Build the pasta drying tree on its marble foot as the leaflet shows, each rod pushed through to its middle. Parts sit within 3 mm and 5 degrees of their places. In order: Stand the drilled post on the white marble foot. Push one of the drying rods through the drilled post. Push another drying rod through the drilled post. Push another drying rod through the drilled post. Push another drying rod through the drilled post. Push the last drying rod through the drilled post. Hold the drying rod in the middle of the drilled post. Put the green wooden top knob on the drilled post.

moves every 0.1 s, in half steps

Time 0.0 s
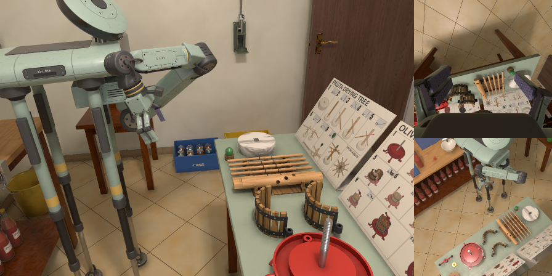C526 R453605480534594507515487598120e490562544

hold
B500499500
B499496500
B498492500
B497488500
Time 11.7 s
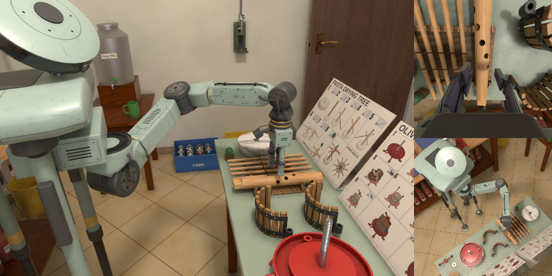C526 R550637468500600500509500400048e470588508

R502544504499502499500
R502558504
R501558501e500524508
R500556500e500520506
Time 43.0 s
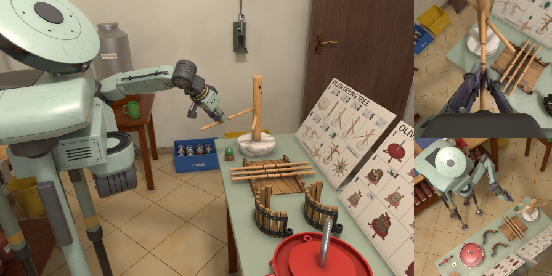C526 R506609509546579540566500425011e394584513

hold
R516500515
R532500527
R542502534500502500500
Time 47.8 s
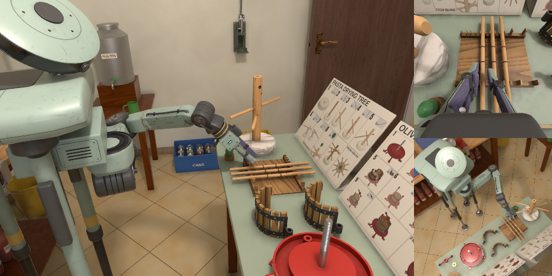C526 R530643495566575505508500400018e408619523

hold
R508512500e504496501
R516524501
R520530502501500499500
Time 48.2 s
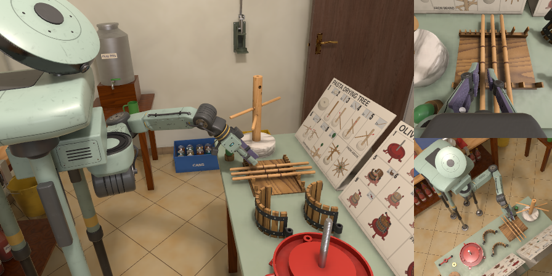C526 R532646495566575505508500400018e409619523

R520530502
R518528501
R516526501
R510516501
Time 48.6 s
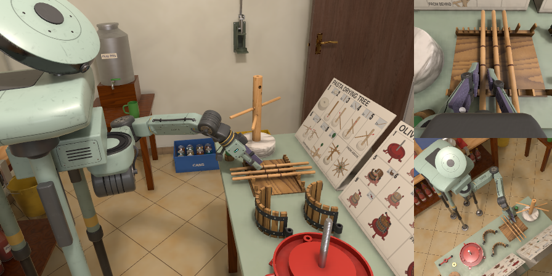C526 R536652495567574505508500400018e412623524

R504506501
hold
R500500500500500500482
hold
hold
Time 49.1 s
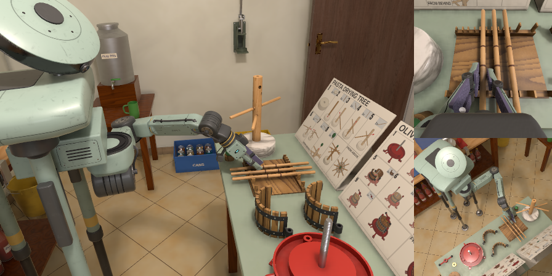C526 R536652496567574505508500400013e412623524

hold
hold
hold
hold
hold
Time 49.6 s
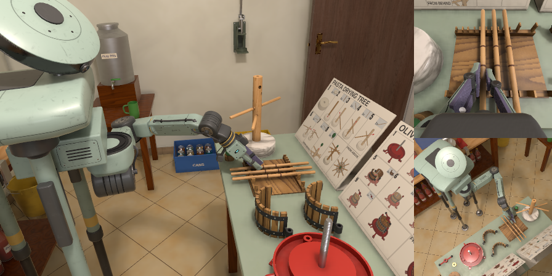C526 R536652495567574505507500400011e412623524

R489482500
R476464499
R465450502e469470495
R455448507501500501500e457468493
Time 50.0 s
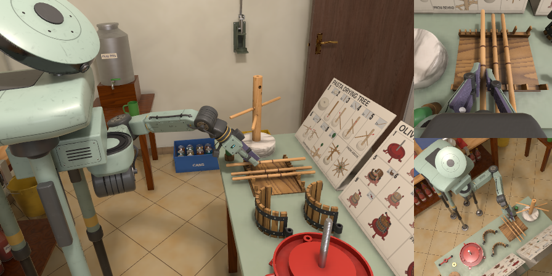C526 R532646496567574505508500400010e408620523

R437446523503498503500e439472486
R422448539504496504500
R414452550504494504500
R409460555504494507500
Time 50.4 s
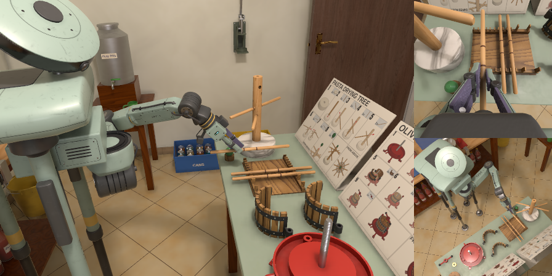C526 R517635503565575510511503401010e393615519

R411464556506494508500e418490464
R412464557507496507500e427490461
R411462559507496507500e431494459
R412458560507496504500e438496458
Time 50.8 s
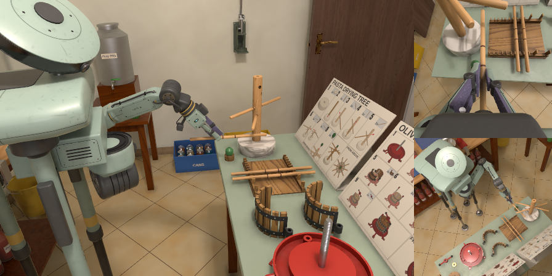C526 R498627514561578515514509401010e377614511

R417454559507498504500e445500462
R419448559507500501500e452502463
R425440556508502500500e473516479
R432434554507506498500e490530493
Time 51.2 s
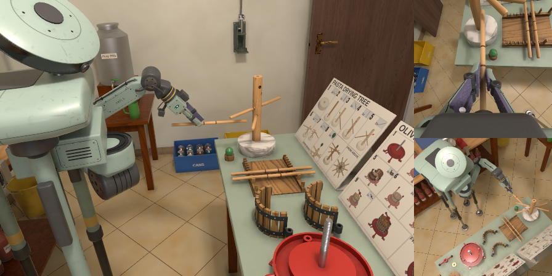C526 R481616526561577520514514402010e367616504

R447428549507508496500
R464430543506510494500
R498452528
R524476518501504496500
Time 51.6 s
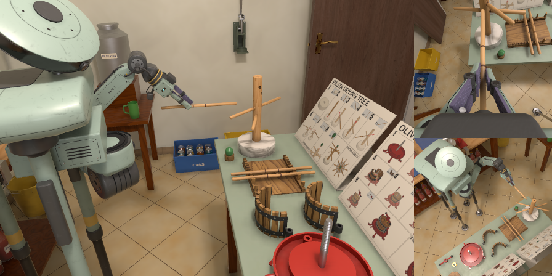C526 R474602535564574518508517402010e369616505

R538494506
R535498503e520486514
R526500502
R513500501
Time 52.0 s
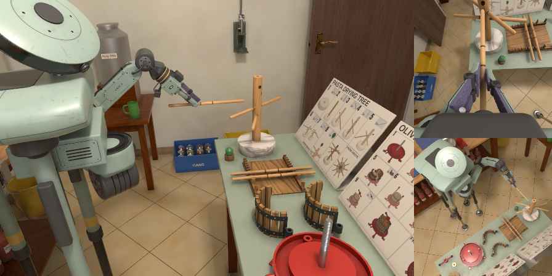C526 R481602536565574518507517402010e373614508

R506498500500500500500
hold
hold
hold
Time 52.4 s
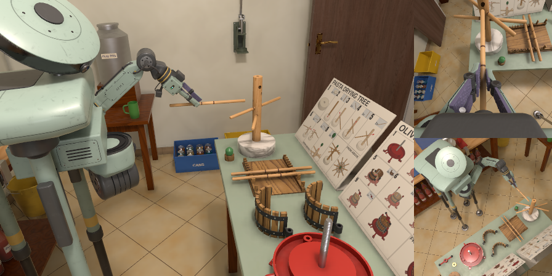C526 R481601536565574518507517402010e373613508

R516502501
R531504502
R537504502
R531502502
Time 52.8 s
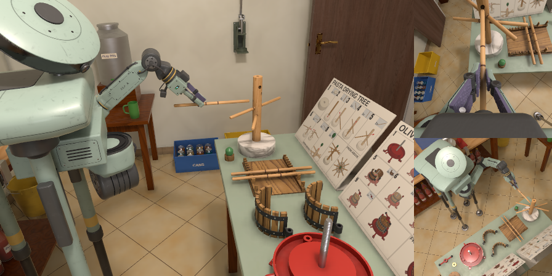C526 R486602536565574518507517402010e377612511

R526500502
R526500502e514488508
R528500502
R528500502
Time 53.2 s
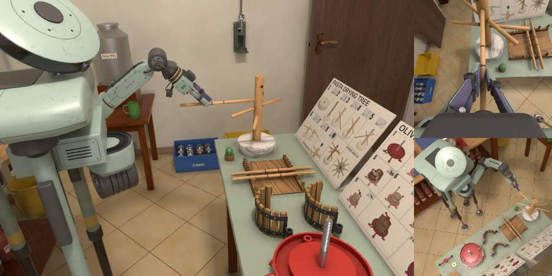C526 R492602537565574518507517402010e381610513

R518502501
hold
hold
hold
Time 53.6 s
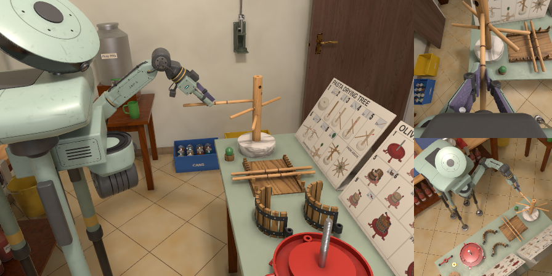C526 R494602537565574518507517402010e382610514

hold
R520500502
R543502505
R555502506e537478516
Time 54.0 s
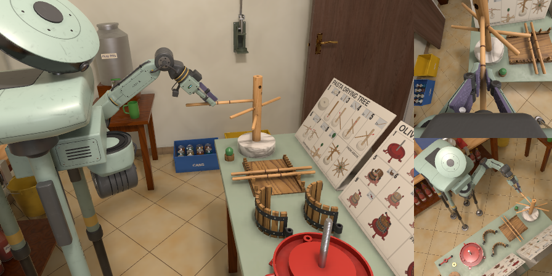C526 R499602537565574518507517402010e386609515

R557500507
R557500504
R560500504
R560500504
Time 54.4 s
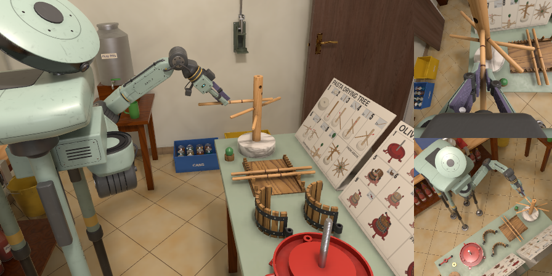C526 R511602538565574518507517402010e395605519

R558500506e548482513
R558500506e546482510
R558500506501502501500e548484510
R552500506e547488509
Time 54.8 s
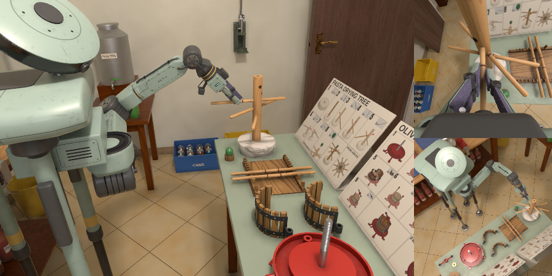C526 R523602540565574518507517402010e406602521

R544502503500500500500e538490506
R531502502
R517502502
R507502501
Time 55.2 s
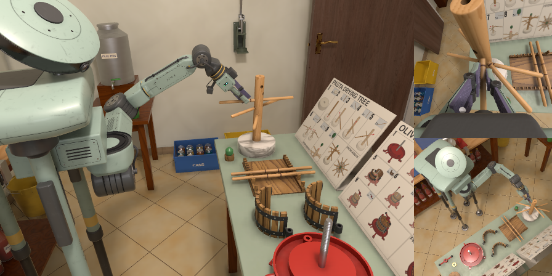C526 R530602540565574518507517402010e412600522

hold
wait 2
R500504500
hold
R500506500
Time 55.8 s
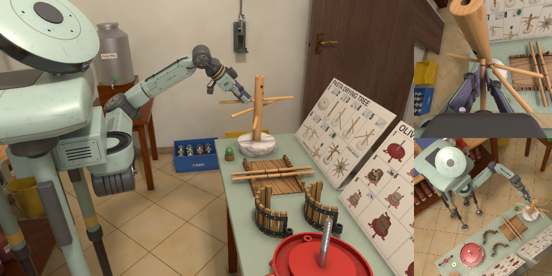C526 R530602540565574518507518402010e411600522

hold
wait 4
R501506501
hold
hold
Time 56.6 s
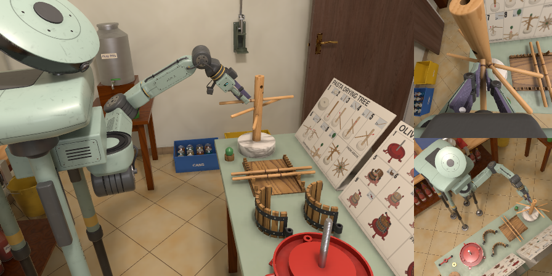C526 R530603540565574518507518402010e411601522

R508502500
R513500501
R513500501
R507500501
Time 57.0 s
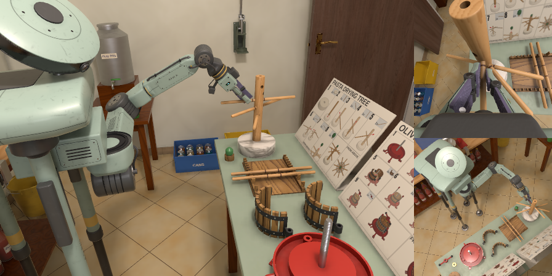C526 R532602540564574518507517402011e413600523

hold
hold
R494500500
R487502499
hold
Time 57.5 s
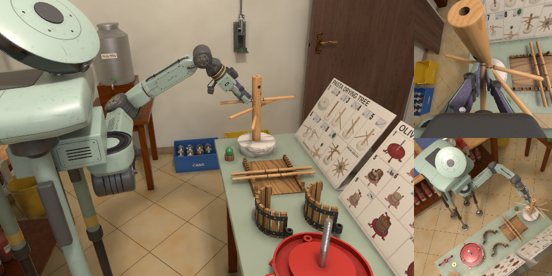C526 R530603540565574518507518402011e412601522

hold
hold
hold
R500500500500500500515
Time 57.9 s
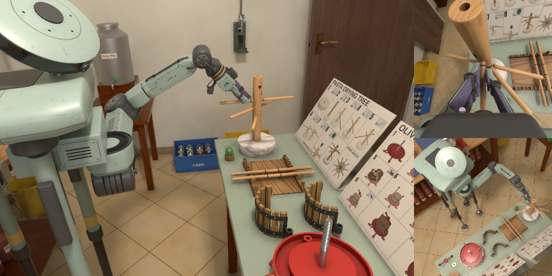C526 R530603540565574518507517402011e412601522

hold
hold
hold
hold
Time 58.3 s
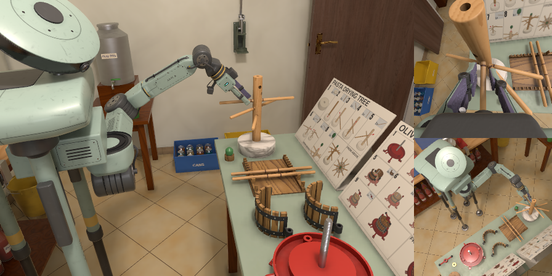C526 R530603540565574518507517402026e412601522

hold
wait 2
R486486498
R473474494500500500492
R467464488e477480492
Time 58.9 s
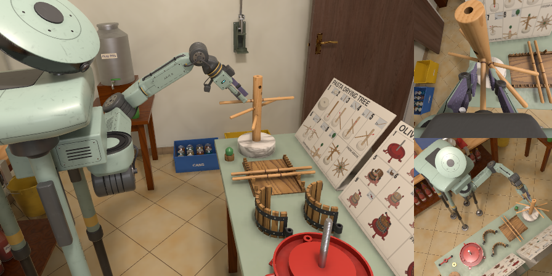C526 R527599539565574518507517402022e410600522

R471466478
R482480450497500500500
R491496420496500499500e486492495
R499516402494500497500e487498496
